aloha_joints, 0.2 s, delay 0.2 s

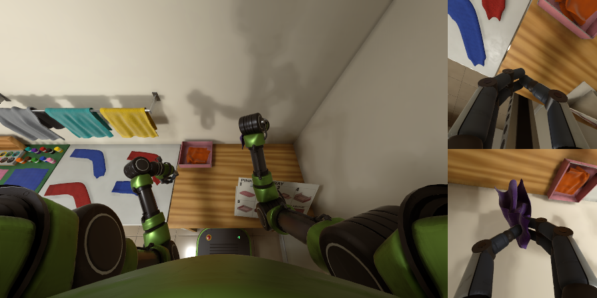R joints -17 13 116 -41 -98 -95, 603 -140 409, 48 13 -87, -26 97 0, 1, tips 0 -7 142, 12 10 145, -12 11 145. L joints 24 -11 122 41 -103 103, 397 282 260, 5 2 -100, 42 -91 0, 0, tips 0 3 144, 12 -4 146, -12 -4 147. Torso joints 808. Base. Head 0 57. Camera 103 1 1020, 54 0 -84, 0 -100 0
[0.411, -0.190, 2.133, 0.718, -1.800, 1.794, 0.00, 0.000, 0.003, 0.144, 0.012, -0.004, 0.146, -0.012, -0.004, 0.147, -0.293, 0.236, 2.029, -0.721, -1.718, -1.660, 0.00, 0.000, -0.007, 0.142, 0.012, 0.010, 0.145, -0.012, 0.011, 0.145, 0.808, 0.000, 0.000, 0.000, -0.001, 1.002]

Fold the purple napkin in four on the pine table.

[0.417, -0.193, 2.137, 0.721, -1.803, 1.790, 0.00, 0.000, 0.003, 0.144, 0.012, -0.002, 0.145, -0.012, -0.003, 0.146, -0.297, 0.233, 2.036, -0.724, -1.721, -1.660, 0.00, 0.000, 0.006, 0.135, 0.012, -0.002, 0.140, -0.012, -0.002, 0.141, 0.808, -0.004, 0.003, 0.000, 0.000, 1.002]
